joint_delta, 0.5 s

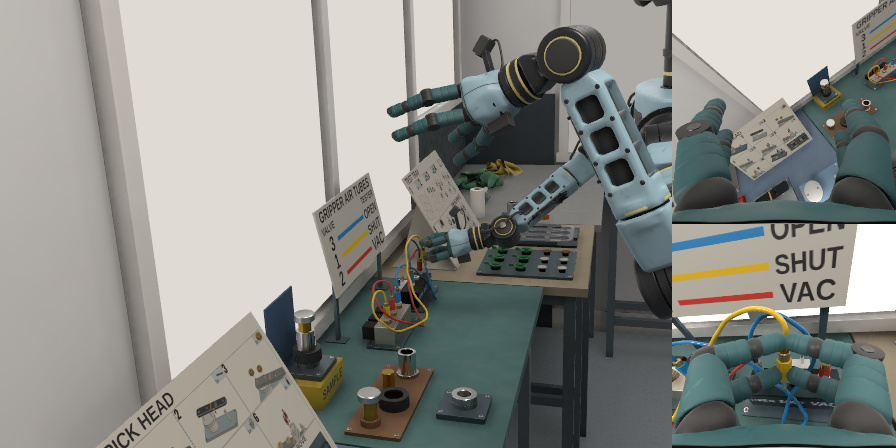R joints 40 57 -80 84 -65 -31 -123, 618 -315 132, 97 14 -22, 11 -99 -12, 0, tips 19 -5 109, 19 8 109, -19 10 108, -19 -10 108. L joints -7 63 68 122 -87 92 -117, 394 438 559, 85 -21 -48, -43 -80 -41, 112, tips 19 66 131, 19 -66 131, -19 -66 131, -19 66 131. Torso joints 804. Base. Camera 147 1458 737, 35 -90 -27, -94 -34 -7

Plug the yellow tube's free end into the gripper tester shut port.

R478398500375415373511500t500508494i500487490m500490492r500510492 L500499500500500500500500 B500500500
